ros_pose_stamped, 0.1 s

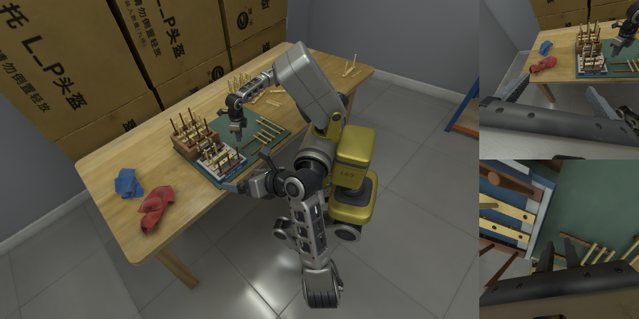R 442 -53 95, 2 1 -100, 24 -97 0, 20. L 205 335 347, 85 -16 -50, -37 -86 -36, 110. Base. Camera -46 695 912, 38 -56 -74, -89 -43 -13
right_pose: {position: {x: 0.4422, y: -0.0528, z: 0.0946}, orientation: {x: -0.992, y: -0.123, z: -0.012, w: 0.003}}
right_gripper: {position: 0.0204}
left_pose: {position: {x: 0.2047, y: 0.3354, z: 0.3470}, orientation: {x: -0.824, y: 0.261, z: -0.498, w: 0.061}}
left_gripper: {position: 0.1100}
base: {forward: 0.0000, left: 0.0000, turn_left: 0.000}

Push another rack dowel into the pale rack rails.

right_pose: {position: {x: 0.4353, y: -0.0680, z: 0.0886}, orientation: {x: -0.996, y: -0.075, z: 0.046, w: -0.002}}
left_pose: {position: {x: 0.2047, y: 0.3352, z: 0.3467}, orientation: {x: -0.824, y: 0.261, z: -0.498, w: 0.061}}
base: {forward: -0.0002, left: 0.0001, turn_left: 0.000}
